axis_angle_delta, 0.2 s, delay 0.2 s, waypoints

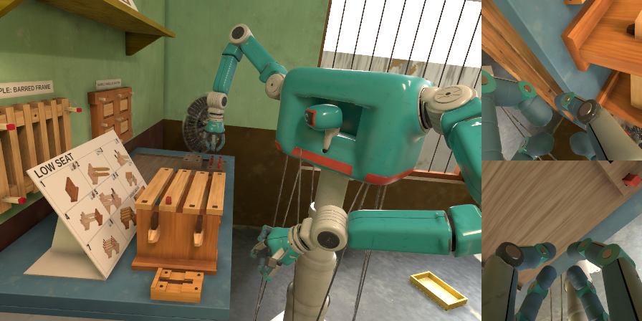R 148 -522 162, 0 0 -100, -77 64 -1, 20, tips 0 -16 123, 16 0 123, 0 17 123, -16 0 123. L 432 69 79, 20 -71 -68, 81 -27 52, 6, tips 0 0 123, 19 0 91, 0 -19 91, -19 0 91. Base. Camera 866 456 505, -64 -70 -31, -76 65 10

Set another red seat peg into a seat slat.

right position: -7.1 -5.2 -4.3; rotation: -0.75 0.44 -0.49 0.9; gripper: 1.9; thumb: 0.0 0.0 0.0; index: -0.1 0.0 0.0; middle: 0.0 0.0 0.0; ring: 0.0 0.0 0.0
left position: 0.1 0.0 0.0; rotation: 0.34 0.92 0.19 0.4; gripper: 0.5; thumb: 0.0 0.0 0.1; index: -0.1 0.0 0.1; middle: 0.0 -0.1 0.0; ring: 0.1 0.0 0.1
base: 0.0 0.0 0.0
